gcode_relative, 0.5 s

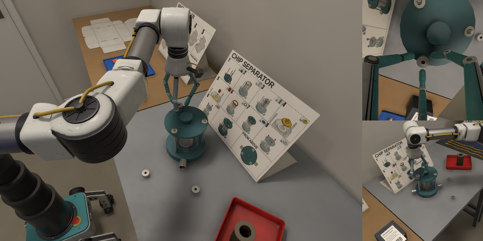R 656 -111 171, 0 0 -100, -100 10 0, 40, tips 0 -26 199, 23 13 199, -23 13 199. Base. Camera 421 -658 705, 28 64 -72, 91 -41 -1

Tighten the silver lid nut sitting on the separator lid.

G91 G1 X0.0 Y0.0 Z0.0 A0.0 B0.0 C0.0 S29.0
M100 (thumb) 0.0 5.5 0.0
M100 (index) -5.9 -2.9 0.0
M100 (middle) 5.3 -3.1 0.0
